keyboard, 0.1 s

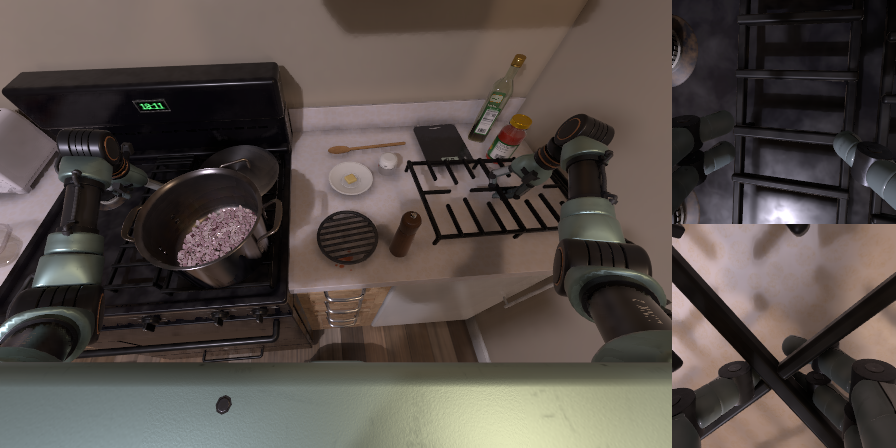R 469 584 482, -22 96 15, 80 26 -54, 5, tips 0 -17 143, 12 7 146, -12 3 144. L -538 560 460, -24 93 28, 97 23 7, 66, tips 0 42 142, 12 -40 142, -12 -41 143. Base. Head 0 57. Camera 1582, 0 84 54, 100 0 0

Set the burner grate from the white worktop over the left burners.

R> r13 x5
